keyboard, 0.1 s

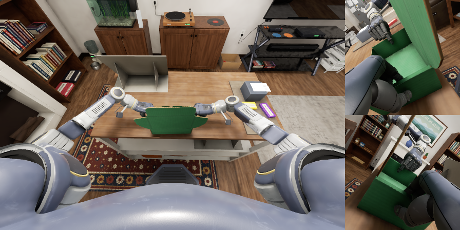R 110 608 335, -53 85 -8, -85 -53 2, 0, tips 17 37 123, 16 58 124, 7 46 63, -10 43 56, -22 42 51. L -122 611 331, 22 96 -16, -98 21 -3, 0, tips 18 -36 123, 17 -55 124, 6 -45 62, -10 -43 56, -22 -42 51. Base. Head 0 60. Camera 1483, 0 86 51, 100 0 0

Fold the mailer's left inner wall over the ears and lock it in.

-
